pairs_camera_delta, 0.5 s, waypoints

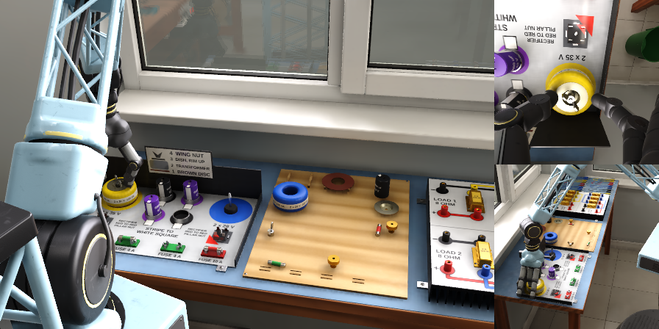R -334 31 1461, 0 85 52, -97 -12 20, 50, tips 0 -41 177, 30 122 159, 0 33 178, -30 123 159. Base. Camera 841, -4 -85 -52

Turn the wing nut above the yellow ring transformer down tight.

position x=+8 y=-3 z=+4 rotation rx=+0.0 ry=-3.9 rz=-2.9 grip=-5 thumb thumb_x=+0 thumb_y=+5 thumb_z=-1 index index_x=+0 index_y=+3 index_z=-3 middle middle_x=+0 middle_y=-1 middle_z=+0 ring ring_x=+0 ring_y=+2 ring_z=-2
